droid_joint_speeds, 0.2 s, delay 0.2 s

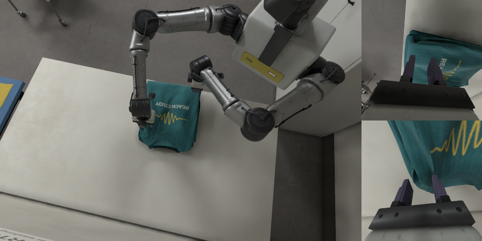R joints 104 41 -121 87 102 -69 12, 586 -284 131, 0 0 -100, -48 88 0, 46. L joints 93 -14 -95 98 92 -84 51, 303 -197 166, 0 1 -100, 88 48 0, 30. Torso joints 277. Base. Camera 787 30 1138, -29 -18 -94, -60 80 3

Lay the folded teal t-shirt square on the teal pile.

[-0.06, 0.00, -0.01, 0.01, -0.04, 0.05, 0.02, 0.51, 0.00, 0.00, 0.00, 0.00, 0.00, 0.00, 0.00, 0.68, 0.000, 0.000, 0.000, 0.00]
